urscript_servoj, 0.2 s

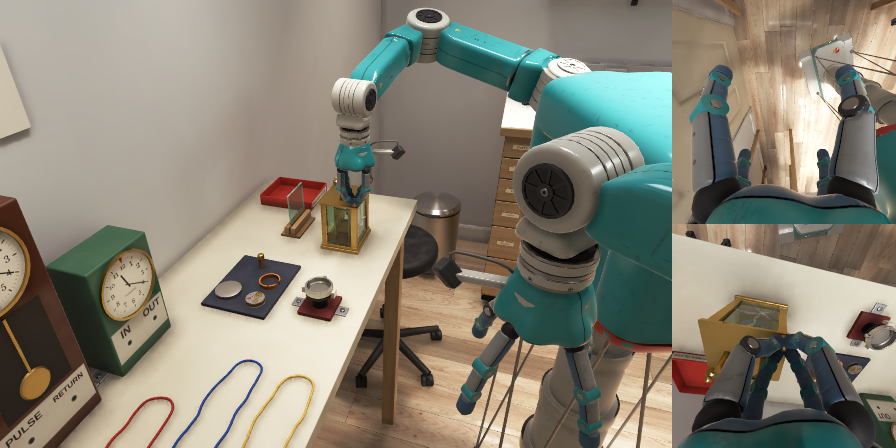R joints 97 61 -93 105 -78 74 -157, 454 -227 141, 1 1 -100, 80 60 1, 4, tips 0 -8 123, 9 0 123, 0 9 123, -9 0 123. L joints 81 98 -61 135 -67 91 -9, 299 341 234, 0 0 -100, 40 -91 0, 126, tips 0 73 123, 73 0 123, 0 -73 123, -73 0 123. Torso joints 505. Base. Camera 473 663 604, 2 -86 -51, -100 -1 -3
servoj([1.6843, 1.0712, -1.6291, 1.8338, -1.3532, 1.2931, -2.7388]) # right
rq_move(247) # right
set_thumb([0.000, -0.008, 0.123]) # right
set_index([0.009, 0.000, 0.123]) # right
set_middle([0.000, 0.009, 0.123]) # right
set_ring([-0.009, 0.000, 0.123]) # right
servoj([1.4224, 1.7105, -1.0588, 2.3504, -1.1626, 1.5901, -0.1617]) # left
rq_move(0) # left
set_thumb([0.000, 0.073, 0.123]) # left
set_index([0.073, 0.000, 0.123]) # left
set_middle([0.000, -0.073, 0.123]) # left
set_ring([-0.073, 0.000, 0.123]) # left
set_torso([0.505])
set_base([0.000, 0.000, 0.0000])

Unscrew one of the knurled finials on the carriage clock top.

servoj([1.6870, 1.0707, -1.6335, 1.8318, -1.3500, 1.2998, -2.6891]) # right
rq_move(255) # right
set_thumb([0.000, 0.003, 0.116]) # right
set_index([-0.008, 0.000, 0.112]) # right
set_middle([0.000, -0.008, 0.112]) # right
set_ring([0.007, 0.000, 0.112]) # right
servoj([1.4237, 1.7087, -1.0584, 2.3508, -1.1621, 1.5913, -0.1592]) # left
set_base([0.000, 0.000, 0.0006])
